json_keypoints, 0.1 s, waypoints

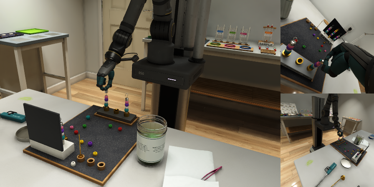R 456 -56 856, 8 -1 -100, 99 -11 8, 0, tips 15 32 90, 16 44 91, 6 37 57. Base. Camera 1120 427 1201, -82 -41 -40, -46 89 4
{"arm": {"points": [446.2, -54.6, 975.4, 446.2, -54.7, 855.0, 466.0, -56.8, 856.6], "thumb": [15.0, 31.8, 89.9], "index": [16.1, 44.0, 91.3], "middle": [5.6, 36.8, 57.5]}, "base": [0.0, 0.0, 0.000]}

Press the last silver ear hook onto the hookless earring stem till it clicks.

{"arm": {"points": [446.2, -54.7, 968.6, 446.1, -54.8, 848.1, 466.3, -56.9, 849.8], "thumb": [14.6, 33.7, 89.2], "index": [16.7, 42.5, 91.0], "middle": [5.6, 36.8, 58.2]}, "base": [0.3, 0.1, 0.001]}
